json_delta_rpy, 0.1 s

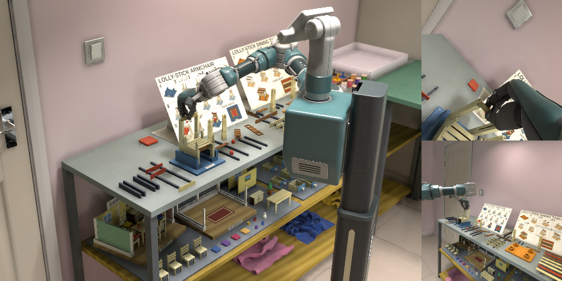R 556 -223 179, 14 -28 -95, 93 -28 22, 0, tips 14 42 124, 24 55 125, 5 53 125, -10 43 56, -22 41 51. Base. Camera -282 1581 1037, 35 -83 -43, -92 -39 1

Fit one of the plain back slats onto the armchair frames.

{"arm": {"position": {"x": 0.9, "y": -0.2, "z": -0.9}, "rotation": {"roll": 0.5, "pitch": 1.4, "yaw": 0.0}}}
